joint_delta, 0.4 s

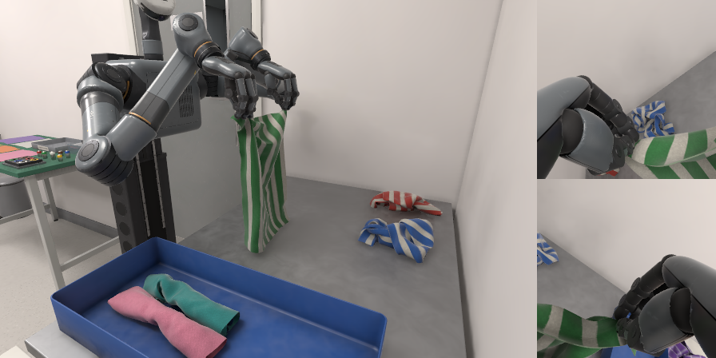R joints 39 39 -17 137 30 -115 51, 512 -168 1183, 16 -1 -99, 99 -5 16, 0, tips 16 45 121, 24 57 124, 6 56 124, -13 52 121. L joints 69 51 -49 133 47 -105 83, 514 40 1184, 16 0 -99, -99 -2 -16, 0, tips 17 -50 119, 24 -56 124, 6 -58 125, -13 -52 121. Torso joints 694. Base. Camera 899 -758 1260, -45 83 -32, 88 48 0

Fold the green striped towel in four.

R549579470530524499597500t503517492i499487495m500494497r500500500 L537521501523499481528500t503484492i499514494m500510496r500499500 B500500500
